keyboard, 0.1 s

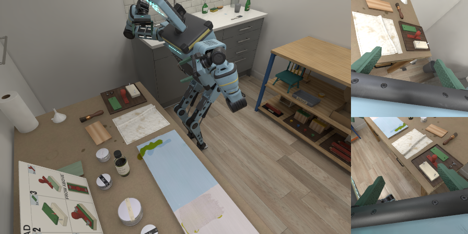R -241 486 1367, 1 58 -81, -100 -5 -5, 110. L 13 554 957, -86 48 16, -4 -38 93, 110. Base. Camera 845, -3 68 74, 100 4 0

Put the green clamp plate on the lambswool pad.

B 1 -2 0.1
